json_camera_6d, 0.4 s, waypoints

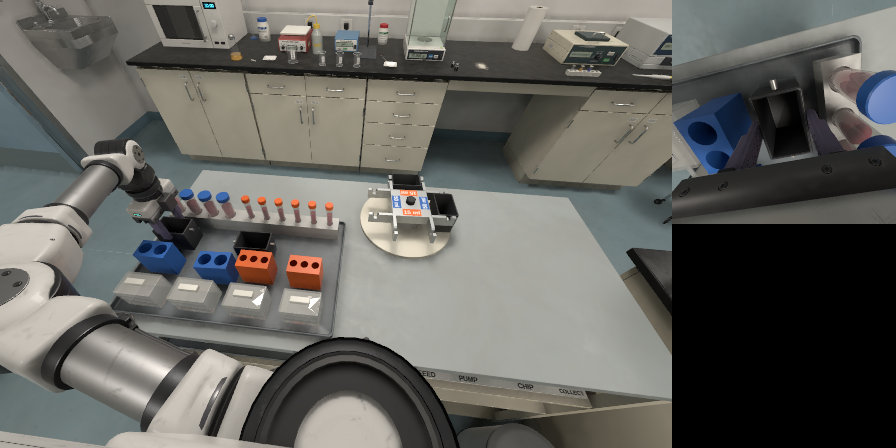R -441 5 699, 0 64 77, 11 -76 64, 56. Base. Head 6 50. Camera 614, 0 -64 -77
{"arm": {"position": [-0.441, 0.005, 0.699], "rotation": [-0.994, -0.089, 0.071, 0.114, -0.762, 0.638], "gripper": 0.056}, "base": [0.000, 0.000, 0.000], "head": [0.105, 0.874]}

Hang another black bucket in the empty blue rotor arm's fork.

{"arm": {"position": [-0.442, -0.009, 0.682], "rotation": [-0.993, -0.089, 0.078, 0.118, -0.759, 0.640], "gripper": 0.046}, "base": [0.000, -0.001, 0.000], "head": [0.105, 0.874]}
